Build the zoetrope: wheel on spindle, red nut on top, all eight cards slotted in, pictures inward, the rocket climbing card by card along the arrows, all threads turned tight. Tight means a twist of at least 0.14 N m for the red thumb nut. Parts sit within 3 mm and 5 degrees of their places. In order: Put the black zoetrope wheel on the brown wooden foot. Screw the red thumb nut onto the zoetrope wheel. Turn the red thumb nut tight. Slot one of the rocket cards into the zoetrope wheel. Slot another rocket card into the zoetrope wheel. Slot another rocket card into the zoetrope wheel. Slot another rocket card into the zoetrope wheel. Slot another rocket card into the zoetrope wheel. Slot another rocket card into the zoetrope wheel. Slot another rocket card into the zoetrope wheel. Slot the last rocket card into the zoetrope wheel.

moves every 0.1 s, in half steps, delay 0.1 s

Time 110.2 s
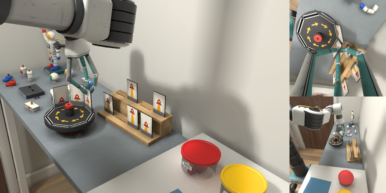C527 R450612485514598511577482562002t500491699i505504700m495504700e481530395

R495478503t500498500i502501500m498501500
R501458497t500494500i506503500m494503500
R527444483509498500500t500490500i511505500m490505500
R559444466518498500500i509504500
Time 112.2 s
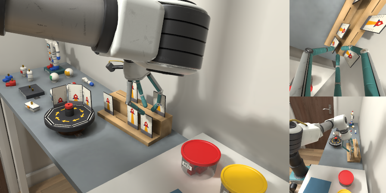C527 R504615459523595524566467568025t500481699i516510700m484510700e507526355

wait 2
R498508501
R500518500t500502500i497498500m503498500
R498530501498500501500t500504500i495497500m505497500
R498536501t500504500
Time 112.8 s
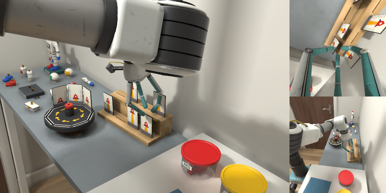C527 R504616459523594524566467568024t500481699i516509700m484509700e507527355

R497534499t500504501i495497500m505497500
R497526499t500504501i495497500m505497500
R496516497t500505500i495497500m505497500
Rt500507500i495497500m505497500
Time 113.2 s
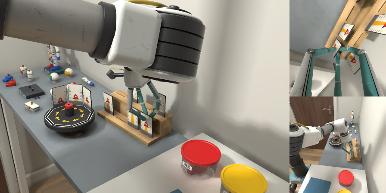C527 R504621459522595523566468568010t500487700i509506700m491505700e506530355

Rt500506500i495497500m505497500
Rt500502499i498499499m502498499
Rt500507496i491494495m509494495
R496498500t500513494i484490492m516490491
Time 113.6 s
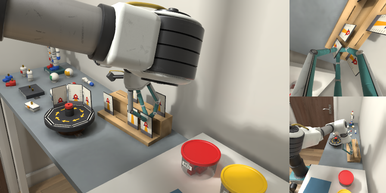C527 R504622459522595523566468568003t500491701i506504700m494504701e506531355

R496492500t500517493i480487490m521487489
R496484500
R497470499
R497458499
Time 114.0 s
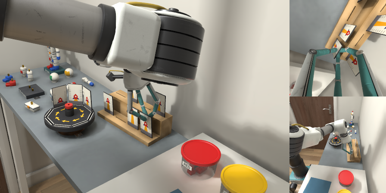C527 R503622459522595523566468568000t500492699i504503699m496503699e506530355

R497446499e509470496
R495442498
R495444498
R495454498
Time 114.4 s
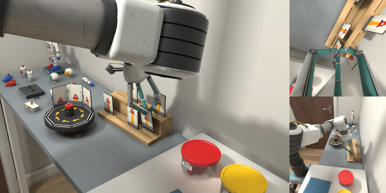C527 R503615459522595523566468568000t500492699i504503699m496503699e507527355

R496470497
hold
hold
hold
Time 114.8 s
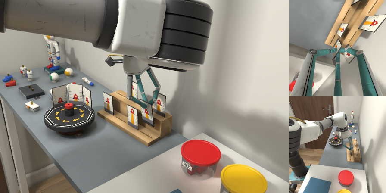C527 R503610458522595523566468568000t500492699i504503699m496503699e508524354

hold
R496476500
R494452501
R486418504503504501500
R472400506504512505500e508456498
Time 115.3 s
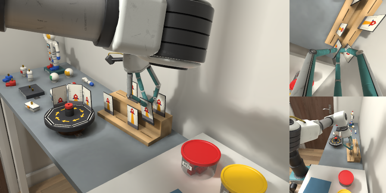C527 R503607458522595523566468568000t500492699i504503699m496503699e508523354

R437410516510530513500e501470513
R399436525516548519500e492492530
R368464533516564525500e481518549
R350482537514572529500e469532570
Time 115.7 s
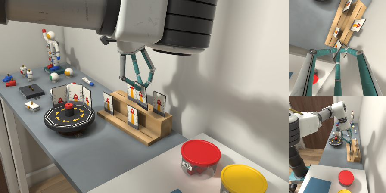C527 R496594460520595525575469558000t500492699i504503699m496503699e509518355

R345492542503576525500e452532600
R344496544491578522500e435522625
R356504546479574516500
R374510542472566511500
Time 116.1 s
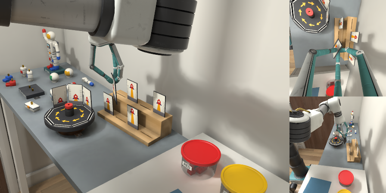C527 R473593466516596521595479523000t500492699i504503699m496503699e502523369

R404526530473550508500
R433538518480534505500
R462550509488520503500
R481556502
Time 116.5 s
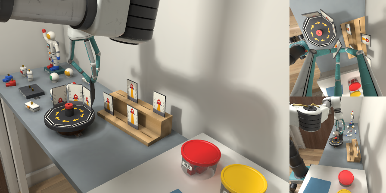C527 R456597471514599502599486495000t500492699i504503699m496503699e488526389

R492558502
R496554500
R497540499e494516501
hold
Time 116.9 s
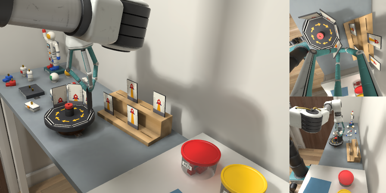C527 R455605471514599500599486492000t500492699i504503699m496503699e487530389

R496508500
hold
hold
hold
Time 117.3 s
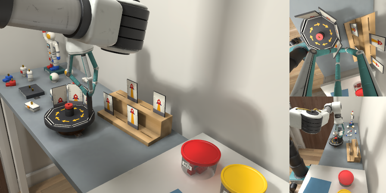C527 R454608471514599500599486492000t500492699i504503699m496503699e486531389

hold
R498502501500502500500
R498506501
R498510501
R497512499
R497512499
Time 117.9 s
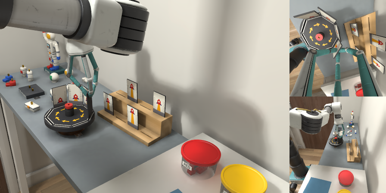C527 R454609471514599500599486491000t500492699i504503699m496503699e486531389

R497512499
R498512501
R496510502
R496510502
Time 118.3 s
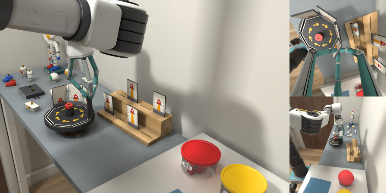C527 R455611471514599500599486491000t500492699i504503699m496503699e486532389

R496508500
R497506499
hold
hold
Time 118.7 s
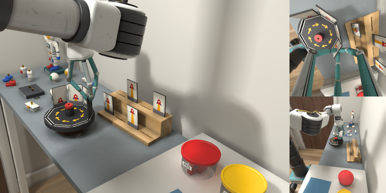C527 R454613471514599500599486491000t500492699i504503699m496503699e485533389

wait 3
R497500499
hold
hold
R497500508497486499500
R498500519497470499500
R497498530499452498500
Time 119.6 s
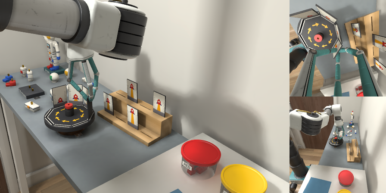C527 R455613471514599500599486492000t500493698i504503699m496503699e485533389

R496498537500442500500
R491498542500434500500e491480518
R486498542500430500500e488482521
R482498542500428500500e488480521
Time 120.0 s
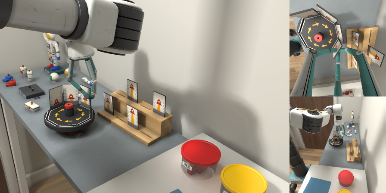C527 R454613476514599503597486519000t500493698i504503699m496503699e484531392

R479498541500430500500t500512496i486491493m515491493e488484517
R479498536500436500500t500504499i495497498m505497498e488486517
R479500530500444500500t500499500i501500500m499500500
R483500521502462499500t500499500i501501500m499501500
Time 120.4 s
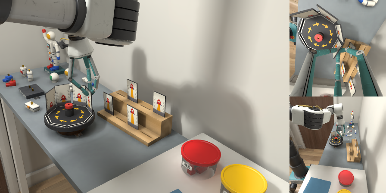C527 R452613483512599507583486553000t500492699i504504699m496503699e482528395

R490496511t500498500i502501500m499501500
R495476504t500498500i502501500m498501500
R504452498503496501500t500494500i506503500m494503500
R536438487513498499500t500491500i510505500m490505500
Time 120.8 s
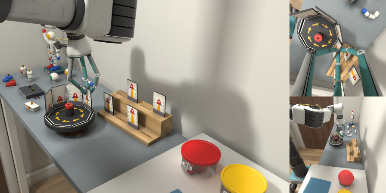C527 R450612486510599510573486566006t500489699i507505699m493505699e482527396

R576440473522498496500t500493500
R616454461531496494500i505502500e598486388
R642468455534494493500e600490369
R657476453528494489500e586488373
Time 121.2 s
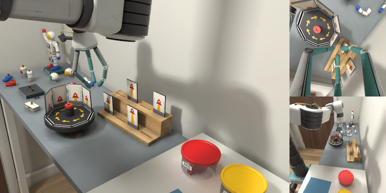C527 R459604483512598519572479566025t500481699i516510699m484510699e490525387

R659482454519496489500e569486388
R659484456507496488500
R658484459497498488500
R655484463490498487500
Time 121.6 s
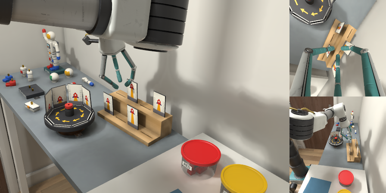C527 R484601477516594531569467564025t500481699i516510699m484510699e503522369

R647486464486500489500e518472472
R619494471487500491500e511478481
R587502479490500493500
R550506488
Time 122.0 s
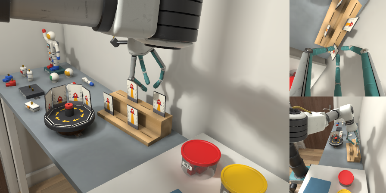C527 R507599471521594526567467567025t500481699i516510699m484510699e506518363

R523504493
hold
R499500498499500498500
hold
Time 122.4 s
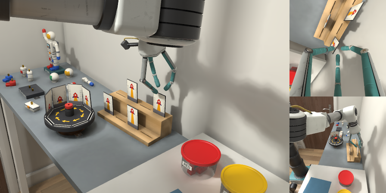C527 R514600470522595524566468568025t500481699i516510699m484510699e506518362

hold
R498506501
R500516500t500502500i498499500m502498500
R500528500t500504500i496498500m504497500
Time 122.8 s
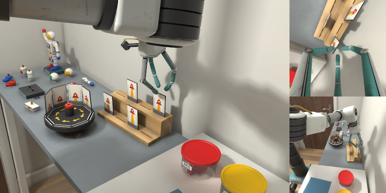C527 R514601470523595523566467568025t500481699i516510699m484510699e506518362

R500536500
R497534499t500504500i496498500m504498500
R496526500t500504500i496497500m504498500
Rm504498500
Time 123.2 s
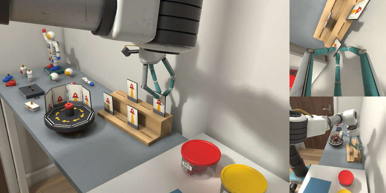C527 R515606470523595523566468568014t500486699i512507699m488507699e506521362

R495506498t500504500i496497500m504498500
Rt500504500i496498500m504498500
Ri496498500m504497500
Rt500499500i496497500m504497500
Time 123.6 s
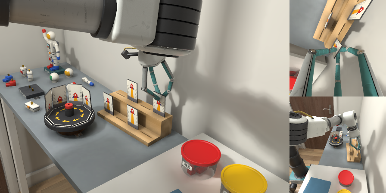C527 R514608469523595523566467568005t500490699i507505700m493505700e505522362

Ri496497500m504497500
R497492499t500503499i497497498m504497498
R497486499t500510497i489494495m511494495
R496472500t500516494i482490490m518490490
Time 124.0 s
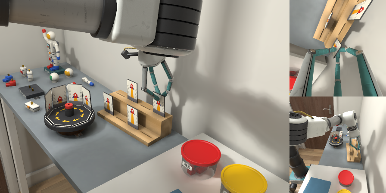C527 R514607469523595523566468568002t500489699i505503700m495503700e506522362

R496458500t500517494i480489490m520488490
R495446498t500516494e507470497
R495440498
R496444497
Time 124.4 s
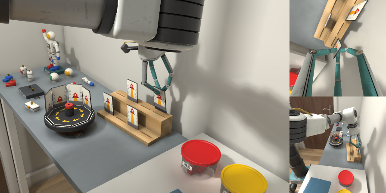C527 R514602469523595524566467568000t500492698i504503699m496503699e506520362

R495454498498500501500
hold
R496482500
hold
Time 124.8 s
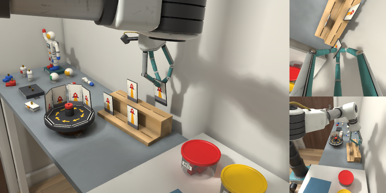C527 R514595469522595523566468568000t500492698i504503699m496503699e507516361

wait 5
R498496501
hold
hold
hold
R476498500504508503500
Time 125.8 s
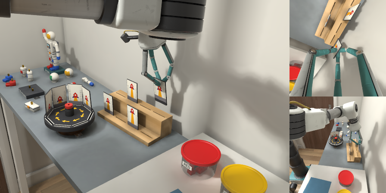C527 R514595469522595523566468568000t500492698i504503699m496503699e507515362

R453498500508516507500
R419500501514530511500
R392500500518540516500
R367502503519550522500e493534503
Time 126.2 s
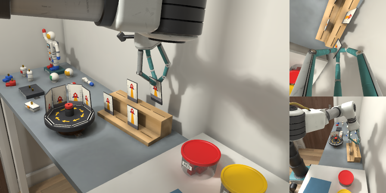C527 R509595469521595524571468562000t500492698i504503699m496503699e507516361

R352502505518556525500e486536518
R344502507512560525500e476534542
R342502508500564524500e464528565
R341500510485566520500e446518601
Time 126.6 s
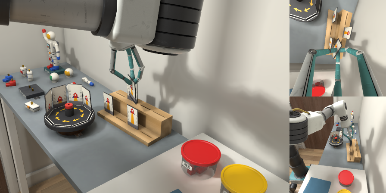C527 R488595470518594528589472537000t500492698i504503699m496503699e505522364

R347500512472566515500e426508625
R366510512466558512500
R391520512466548507500
R424534507474534506500
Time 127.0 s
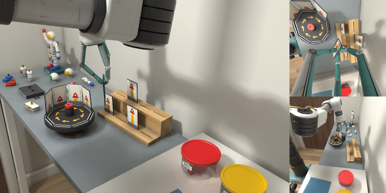C527 R465596471515598513598484507000t500492698i504503699m496503699e495524381

R451546503484520503500
R474552501492512502500
R488552499
R495536498
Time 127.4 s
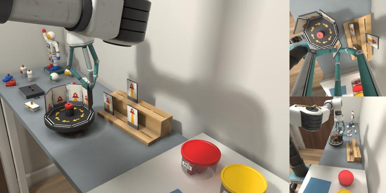C527 R455603471514599499599486494000t500492698i504503699m496503699e487527390

R496522500500500500500
hold
hold
R497498499
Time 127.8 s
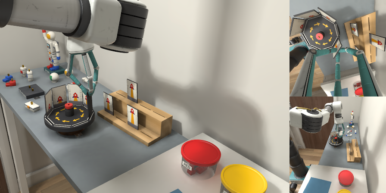C527 R455608471514599498599486493000t500492698i504503699m496503699e486530390

hold
R497498499
R498502501
R498506501
R497510499
R497512499
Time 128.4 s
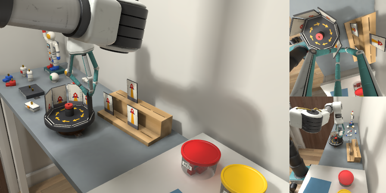C527 R455608471514599498599486493000t500492698i504503699m496503699e486530390

R497512499
R497514499
R497512499
R497512499
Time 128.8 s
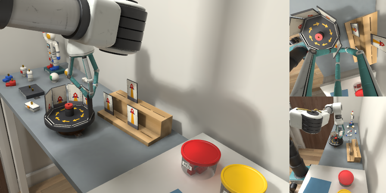C527 R455611471514599498599486493000t500492698i504503699m496503699e485532390

R498510501
R498510501
hold
hold
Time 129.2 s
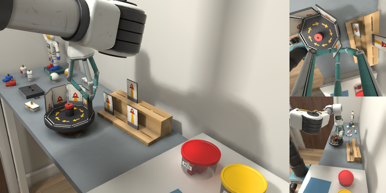C527 R455612471514599498599486493000t500492698i504503699m496503699e485533390

hold
R497498508500486500500e500490504
R498498519500470500500
R497498530500454500500
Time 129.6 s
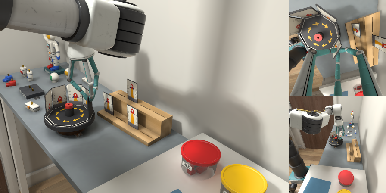C527 R455613471514599499599486496000t500492698i504503699m496503699e485533390

R493498537500442500500
R488498541500434500500
R485498543500430500500
R482498542500430500500e487480519
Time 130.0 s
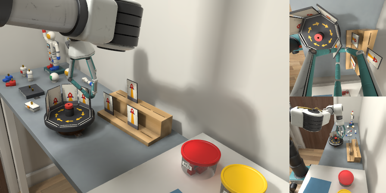C527 R454613477513599503596487525000t500492698i504503699m496503699e484530392

R481498540500432500500t500511496i486491493m515491493
R479498534500438500500t500504499i495497498m505497498
R479498530500446500500t500499500i501500500m499500500
R483498519502462499500t500499500i501501500m499501500
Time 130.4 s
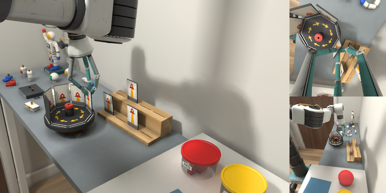C527 R451613483511599507581487557001t500491699i505503699m496503699e481528396

R488494512t500498500i502501500m499501500
R494478505t500498500i502501500m498501500
R502458504502496499500t500494500i506503500m494503500
R523446511512496497500t500491500i509505500m490505500
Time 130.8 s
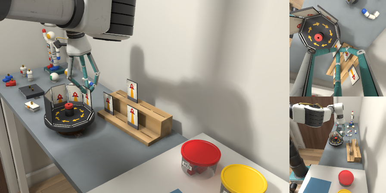C527 R450611486511599509573486567006t500488699i507505699m493505699e480527397

R550444521523494492500t500493500i508504500
R576462535525492484500t500497500e534480473
R590482542520492477500t500500501i502501500m498501500e519484484
R575518538512494479500e500500500
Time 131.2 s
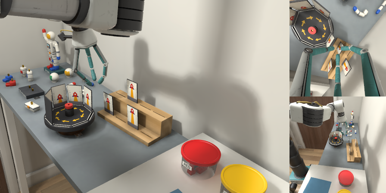C527 R458604490515597519570476567025t500480699i516509699m484509700e485524393

R549546528506496484500
R520562515
R507562506502498495500
R501544502
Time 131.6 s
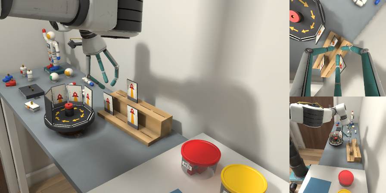C527 R467610494522595522566468568025t500481700i516510699m484510700e484525394

hold
hold
hold
hold
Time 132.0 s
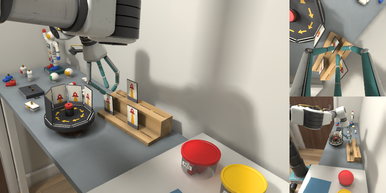C527 R467615495523595523566467568025t500481700i516510699m484510700e483528394

R497498499
R497500499
R499508498
R500518500t500504500i498499500m502498500
R500530500t500506500i496498500m504497500
R498536501t500506500m504497500
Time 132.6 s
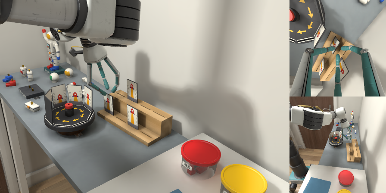C527 R467616494523595523566467568022t500483700i515509699m485509700e483529394

R497534499t500506500i496498500m505498500
R496528497500500500500t500506500i497497500m505498500
Rt500506500i497497500m504498500
Rt500506500i496498500m504497500
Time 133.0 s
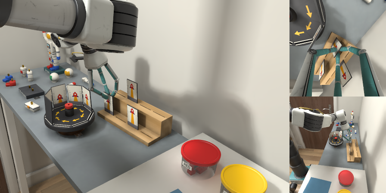C527 R467622494523595523566468568009t500491700i511506699m491506700e482532394

Rt500500499i496498500m504497500
Rt500499499i496497500m505496499
Ri496496499m505495499
Ri496496500m504496499
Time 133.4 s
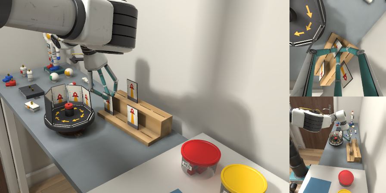C527 R467622494523595523566468568004t500491699i507505700m494505700e482533393

R496494500i496497500
R496486500i499499499m502498499e502490504
R496472500t500507498i492495496m510494496e505484502
R495458498t500513495i484490492m517490492e511474499
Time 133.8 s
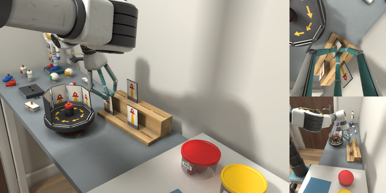C527 R467622494522595523566468568003t500490700i506504700m495504700e482532393

R496446497t500517493i479488490m522487489
R496440497i480488490
R496446497
R497454499
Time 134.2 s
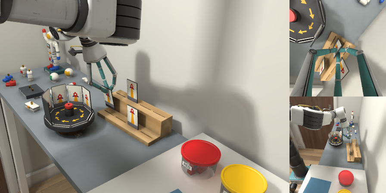C527 R467614494523595523566468568000t500493698i505503699m496503700e484528393

R497470499
hold
hold
hold
